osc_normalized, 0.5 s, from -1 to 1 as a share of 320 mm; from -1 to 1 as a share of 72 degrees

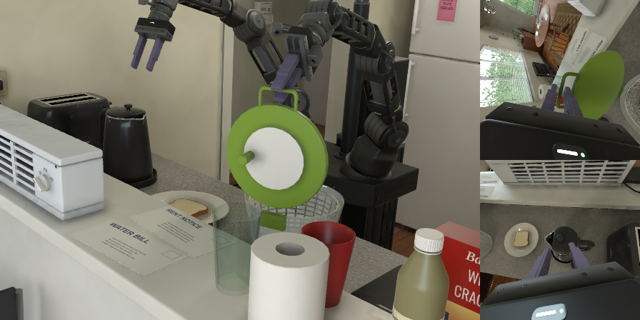R 611 -323 1259, 52 16 -84, 33 -95 2, 44. L 760 366 1325, 81 26 -53, -50 -17 -85, 19. Camera 1686 1193 1591, -67 -67 -32, -72 69 4

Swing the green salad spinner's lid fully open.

[0.000, 0.000, 0.000, 0.000, 0.000, 0.000, 0.20, -0.123, -0.041, 0.080, 0.001, 0.003, 0.000, 0.66]
